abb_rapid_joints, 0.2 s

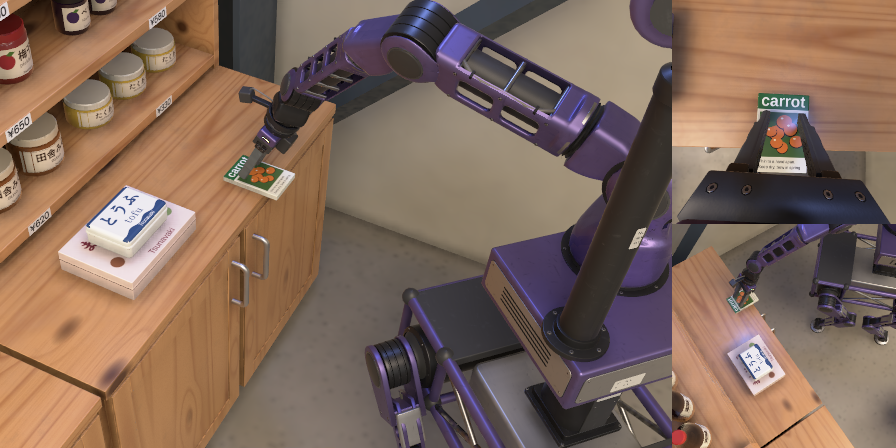R joints -42 73 -21 70 62 24 123, 615 372 26, 31 29 -91, 67 -74 0, 40. Torso joints 47. Camera -609 753 1097, 66 -31 -69, -35 -93 8
MoveAbsJ [-42.1,72.5,-20.6,70.1,61.6,23.7,123.3], vmax, fine, tool0;
g_MoveTo 40.0;
Set_torso [47.0];

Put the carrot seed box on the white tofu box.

MoveAbsJ [-42.2,72.7,-20.7,71.1,61.4,24.1,123.5], vmax, fine, tool0;
